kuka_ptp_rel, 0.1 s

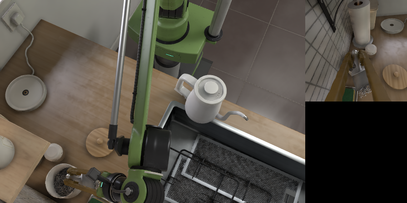R joints -20 29 109 -56 95 -87, 833 58 230, 19 -80 -57, -97 -24 1, 11. Torso joints 172. Camera 791 294 1004, -31 -16 -94, -45 90 -1

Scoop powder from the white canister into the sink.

PTP_REL {A1 -1.26, A2 -0.18, A3 0.00, A4 0.55, A5 0.33, A6 0.48}
GRIP(0.0)
